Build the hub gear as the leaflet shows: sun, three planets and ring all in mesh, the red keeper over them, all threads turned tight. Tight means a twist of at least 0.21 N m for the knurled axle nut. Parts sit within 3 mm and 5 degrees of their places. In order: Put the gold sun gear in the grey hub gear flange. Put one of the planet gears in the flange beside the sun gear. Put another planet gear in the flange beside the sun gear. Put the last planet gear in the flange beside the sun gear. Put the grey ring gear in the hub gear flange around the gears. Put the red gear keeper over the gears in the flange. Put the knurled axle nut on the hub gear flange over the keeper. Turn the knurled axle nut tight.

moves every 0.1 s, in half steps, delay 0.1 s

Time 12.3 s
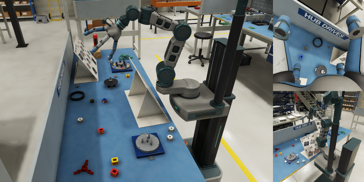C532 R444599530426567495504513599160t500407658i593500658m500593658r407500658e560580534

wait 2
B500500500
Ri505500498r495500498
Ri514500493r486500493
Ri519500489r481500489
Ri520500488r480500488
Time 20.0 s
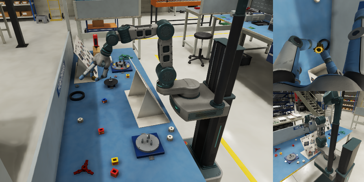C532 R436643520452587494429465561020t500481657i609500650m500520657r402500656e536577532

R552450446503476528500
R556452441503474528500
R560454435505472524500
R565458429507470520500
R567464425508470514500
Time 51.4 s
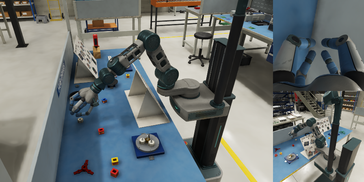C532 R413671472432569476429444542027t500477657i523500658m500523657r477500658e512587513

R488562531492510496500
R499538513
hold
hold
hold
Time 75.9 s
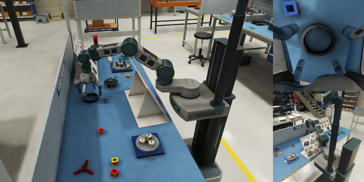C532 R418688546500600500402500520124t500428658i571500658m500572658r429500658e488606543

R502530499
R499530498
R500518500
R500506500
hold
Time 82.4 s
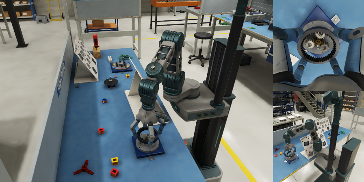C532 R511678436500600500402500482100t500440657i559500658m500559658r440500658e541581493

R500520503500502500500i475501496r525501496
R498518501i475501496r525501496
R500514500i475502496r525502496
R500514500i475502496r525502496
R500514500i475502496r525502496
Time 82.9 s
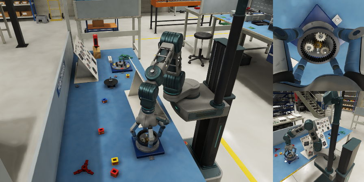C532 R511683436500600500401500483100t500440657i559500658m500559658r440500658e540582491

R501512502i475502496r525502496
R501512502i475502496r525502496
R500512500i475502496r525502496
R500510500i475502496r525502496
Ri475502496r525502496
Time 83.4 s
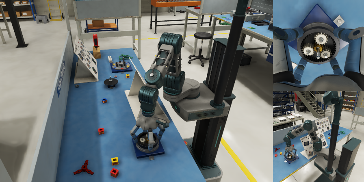C532 R511688436500600500402500483100t500440657i559500658m500559658r440500658e539583489

Ri475502496r525502496
Ri475502496r525502496
Ri475502496r525502496
R500500500t500512499i481501498m500481498r519501498
Rt500504500i494500500m500494500r506500500
Rt500499500i501500500m500501500r499500500
Rt500497500i503500500m500503500r497500500
Rt500495500i505500500m500505500r495500500
Rt500494500i507500500m500507500r494500500
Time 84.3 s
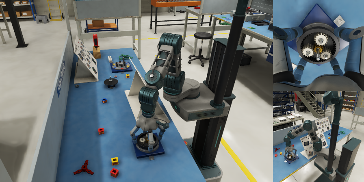C532 R511688436500600500402500483105t500437657i562500658m500562658r438500658e539583489

Rt500496500i505500500m500505500
Ri502500500r498500500
hold
hold
R500464500t500512500i489500500m500489500r511500500
R498428501498500501500
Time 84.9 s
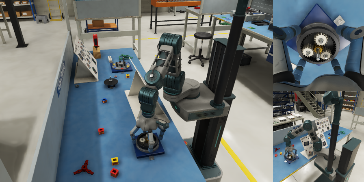C532 R511688436500600500402500483115t500433657i567500658m500567658r433500658e539583489

R492410499490500507500t500512500i489500500m500489500r511500500
R485416496482500513500t500512500i489500500m500489500r512500500
R477434492476500517500t500512500i488500500m500488500r512500500
R471456491472500523500t500512500i488500500m500488500r512500500
R466470487470500524500t500512500i487500499m500487499r513500499
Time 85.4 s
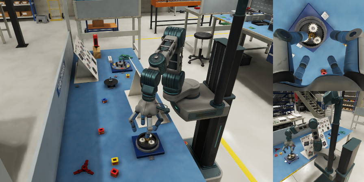C532 R507668434490598485402488484075t500455657i548500658m500548658r452500658e545578502

R465476486469500525500t500512500i487500499m500487499r513500499
R462478485470500526500t500512500i487500500m500487500r513500500
R460482485470502526500t500512500i488500500m500488500r512500500
R458484483470502526500t500505500i488500500m500488500r511500500
R453486482470502526500t500505500i495500500m500495500r505500500
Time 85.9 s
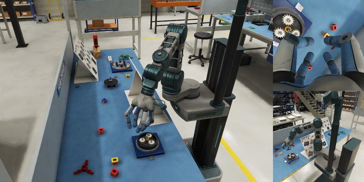C532 R496662430468586460408462491037t500474658i530500658m500529658r471500658e550577513

R444488476471502528500t500501500i498500500m500498500
R433490472474502529500t500505498i494500497m500494497r506500497
R417494463482502523500t500501500i499500500m500499500r501500500
R404498458489502515500t500504498i493500497m500493497r507500497
R394506455497504510500t500508497i488500495m500488495r512500495
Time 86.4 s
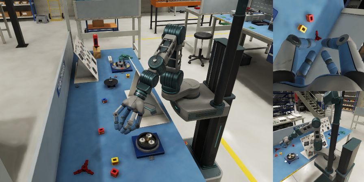C532 R478658421451567444419442503026t500478657i523500656m500523656r477500656e546577510

R394512455t500510496i484500493m500484493r515500493
R396518454501502502500i490500495m500490495r510500495
R395526457500502497500t500492503i510500505m500510505r490500505
R398538457500500493500
R404550458500496490500t500492503r490500505
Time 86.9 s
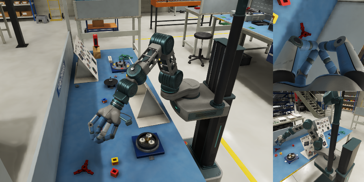C532 R451663409449566446419441504015t500482655i516500654m500516654r484500654e529585494

R413564464498496487500
R425574470497496485500
R450576482497496490500
R476568490498496494500
R493542497
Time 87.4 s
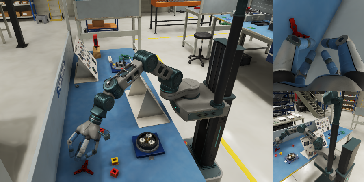C532 R433680401458571444413450502026t500477657i522500657m500522657r477500657e509603484

hold
R500504500
hold
hold
hold
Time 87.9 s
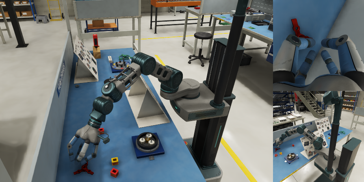C532 R432684401458571443413450502026t500477657i522500657m500522657r477500657e506606483

R504514478
R507528455
R507534461
R501530487
R500522503
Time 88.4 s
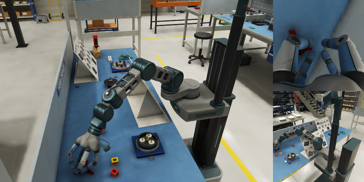C532 R433689394459571443413450501027t500477657i522500657m500522657r477500657e506611478

R502518503
R510510510502500499500
R519504526503500498500
R527498537507500495500
R534500544508500494500
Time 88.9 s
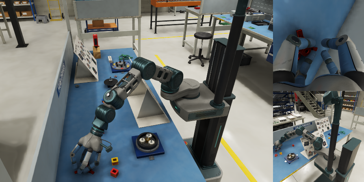C532 R436693398459572444413451501027t500477657i522500657m500522657r477500657e506610478

R537500552510500493500
R541500557511500492500
R541500557510500490500
R542500556510500490500
R541500557511500492500
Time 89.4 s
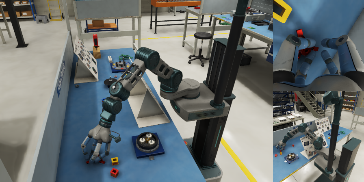C532 R446693412464579451410457497027t500477657i522500657m500522657r477500657e511600485

R542500556511500492500
R542502551510500493500
R536502548510500493500
R529500541508500494500
R522496531505500494500
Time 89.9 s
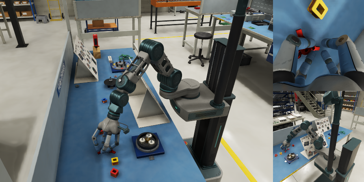C532 R457693426469585458407463494027t500477657i522500657m500522657r477500657e516592492

R510480515
R501466502503500498500
R499466498511498495500
R501476502517498490500
R505484507523496484500
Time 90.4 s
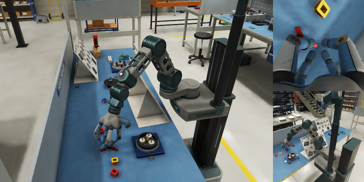C532 R459687429473589463406467491027t500477657i522500657m500522657r477500657e519588495

R507490510526496481500t500498500i503500500m500503500r497500500
R507494510528496480500
R506498508529496482500t500496500i505500500m500505500r495500500
R506502508529496482500
R506504508528496480500t500495500i505500500m500505500r495500500
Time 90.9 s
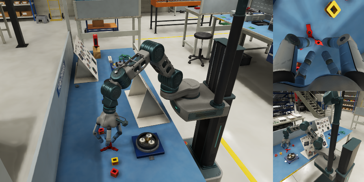C532 R461685432489598485403486482034t500473657i526500657m500526657r473500657e517593490

R506508508523496484500i504500500m500504500
R505512507516498488500
R504508502510498493500
hold
R500500500500500500500
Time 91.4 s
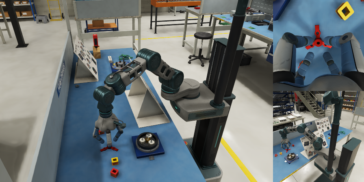C532 R462687434501600500402501478042t500469657i531500657m500531657r469500657e512600482

hold
hold
R498520501500492500500
R500540503500486500500
R500544503500488500500
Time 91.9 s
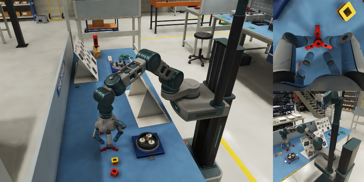C532 R462690434501600500403501475042t500469657i531500657m500531657r469500657e512601482

R500532500
R501518502
R500506500
hold
Rt500504500i496500500m500496500r504500500
hold
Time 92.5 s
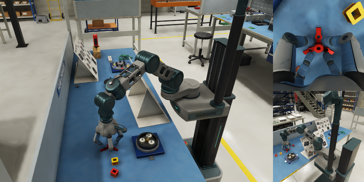C532 R462695435500600500404500471042t500469657i531500657m500530657r470500657e511603481

Rt500504500i496500500
Rt500504500i496500500m500496500r504500500
Rt500504500i496500500
Rt500504500i496500500m500496500r503500500
Rt500504500i496500500m500502500r499500500
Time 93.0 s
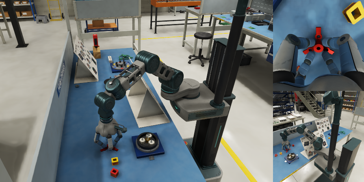C532 R462695435500600500404500471031t500476657i525500657m500526657r474500657e511603481

Rt500504500i496500500
Rt500502499i496500498m500497499r503500499
Rt500506496i489500494m500487495r512500495
Rt500511494i481500490m500479491r520500491
Ri484500492m500484493r515500494
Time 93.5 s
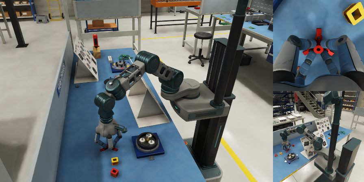C532 R463695435500600500404500471023t500480656i520500656m500522655r478500655e511603481

Rt500511495i484500492m500484493r515500494
Ri483500491m500484492r515500493
Rm500483492
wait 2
R501468502498500501500
R504436502495500503500
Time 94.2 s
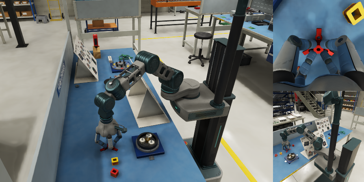C532 R462695435500600500404500471020t500481656i519500656m500520655r480500655e511603481

R513422501488502514500
R524430503481504521500
R531444502477506526500
R531454505474506526500
R534462503473506524500
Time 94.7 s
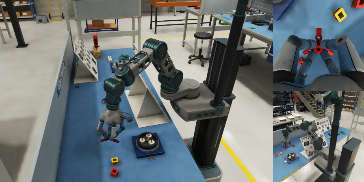C532 R466679435486598487405483475020t500481656i519500655m500520655r480500655e522589491

R540466504473506524500
R550468504472506523500
R560466504471508518500
R578466506477510506500e561482565
R592468505484512494500
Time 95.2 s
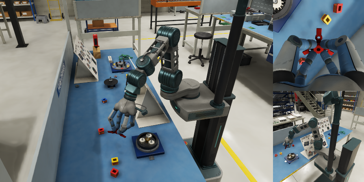C532 R477669435465587464410458488020t500481656i519500655m500520655r480500655e540578508

R593476503496514483500
R584488501509512474500
R568498498518510470500
R550504498522508469500
R540506498528506470500
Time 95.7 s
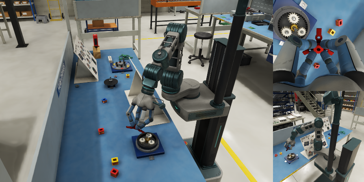C532 R500664436473590467404471500020t500481656i519500655m500520655r480500655e550577515

R535510497529506472500
R529514496529506475500
R526518499530504476500
R519526499526504481500
R513532498518502487500
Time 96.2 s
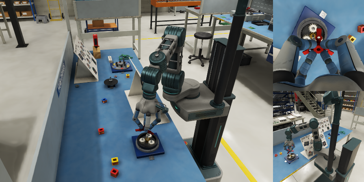C532 R509667436495599491400495501020t500481656i519500655m500520656r480500655e545578502

R507522500508502494500
Rt500511494i483499491m500482490r515499492
R501500502
hold
hold
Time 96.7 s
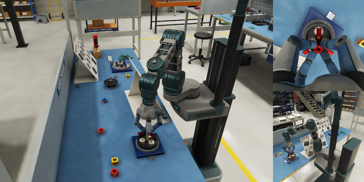C532 R511672436500600500400500502020t500481655i519500655m500520655r480500655e543580496

R500502500
R500508500
R498514501
R498516501
R500518500
R500518500
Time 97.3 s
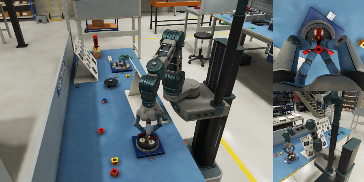C532 R511674436500600500400500502020t500481655i519500655m500520655r480500655e542580495

R500518500
R500518500
R500518500
R500518500t500511495i484499492r515499493
R500518500
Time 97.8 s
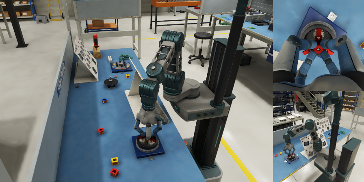C532 R511679436500600500400500502020t500481655i519500655m500520655r480500655e541581493

R500516500
R500510500i484499491m501482490r515499492
Ri484499491m501482490r515499492
Ri484499491m501482490r515499492
Ri484499492m501482491r515499493
Ri484499492m501482491r515499493
Rt500506497i492499496m500491495r508499496
Rt500499500i500500499m500500499r500500499
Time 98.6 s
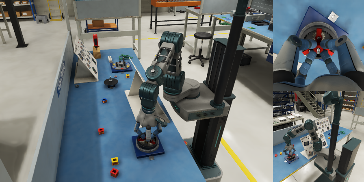C532 R511683436500600500400500502020t500481656i519500656m500520655r480500655e541581492

Rt500498500i502500500m500502500r498500500
Rt500498500i502500500m500502500r498500500
hold
hold
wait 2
R498466501t500501502i499500502m500506503r495500503
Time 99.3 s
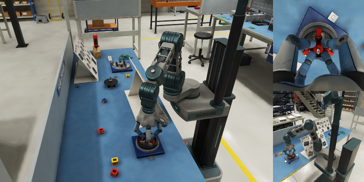C532 R511683436500600500400500502024t500478656i522500656m500522655r478500655e541581492

R495428503498500501500
R484402509493500505500t500503501i498500501m500504502r496500502
R469398515487500509500t500505500i496500500
R451404528482502516500t500505498i492500497m500491497r509500497
R437414540478504521500t500502500i497500500m500495500r505500500
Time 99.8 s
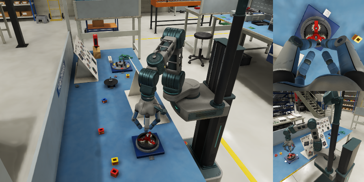C532 R508665437496600494400497502026t500481658i520500657m500527658r473500658e544579501

R430426550476504525500m500496500r504500500
R422438556475504530500m500498501r503500501
R421448561477506533500m500496500r504500500
R419454565482506533500m500496500r505500500
R417460566484506533500t500504498i494500498m500495498r505500498
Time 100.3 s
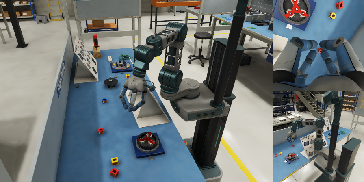C532 R488646450473592474404474509018t500483658i517500657m500520657r480500657e551577523

R417466569487508534500t500509496i487500494m500489494r511500494
R417470574490510531500t500499501i501500501m500499501r500500501
R417474574492510530500t500496502i505500502
R416480575496508530500
R418484578500510527500
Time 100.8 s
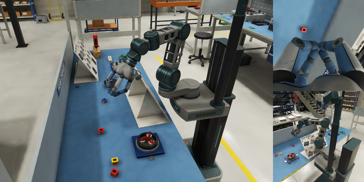C532 R466637468446577467416450520011t500485657i514500657m500515657r485500657e557579534

R419486580503510522500
R422490580506510518500
R420494581508510514500
R422494583508512511500
R423498585509512509500
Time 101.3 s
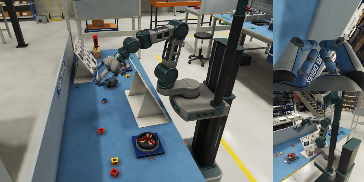C532 R444633489430567474429434524014t500483658i516500657m500516658r484500658e554578536

R427502587509510506500
R428506588511510505500
R429508590511510505500
R431512589511510502500
R433514592511512502500
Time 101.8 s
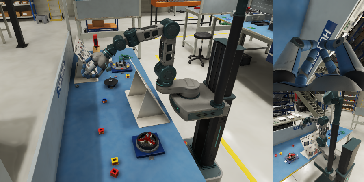C532 R424634512425565487434429524014t500483658i516500657m500516658r484500658e541577537

R436518592513512501500
R439522593513512501500
R439526593513512501500
R441530593513512501500
R445534591514510500500
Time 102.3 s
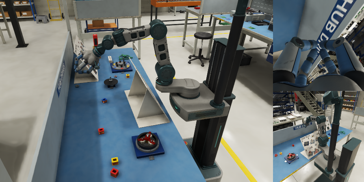C532 R406639537424565502437426523014t500483658i516500657m500516658r484500658e526579540

R446538593513510498500
R449542593512510499500
R452548591509510499500
R457554587507508500500
R460562585507506500500
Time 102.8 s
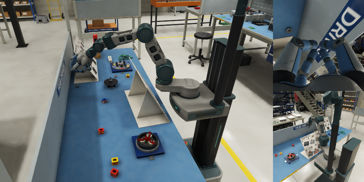C532 R392650562427566516437425521014t500483658i516500657m500516658r484500658e509586546

R463572583504506499500
R469580574504506499500
R475590562
R485594548501502502500
R492590530
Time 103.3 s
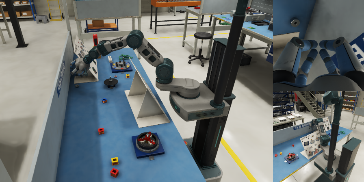C532 R383669583429566523437425520014t500483658i516500657m500516658r484500658e495599555

R498576514
R501544502500500500500
R502516499
hold
hold
